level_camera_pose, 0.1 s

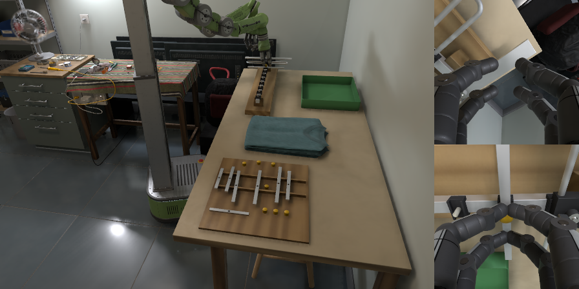R 272 709 1975, 18 98 -4, 21 0 98, 0, tips 19 -5 142, 18 8 144, -18 5 145, -18 -4 145. L 198 665 2161, 0 100 0, -64 0 77, 18, tips 19 17 147, 18 -17 147, -18 -17 147, -18 17 147. Base. Camera 827, -2 54 84, 100 4 0
R568677744518598496521500598000t500500500i500500500m500500500r500500500 L550666790500600500436500577018t500500500i500500500m500500500r500500500 B500500500

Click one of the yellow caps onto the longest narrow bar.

R569679743519598496521500598000t499525484i500461469m500459466r500541464 L550666790500600500436500577017
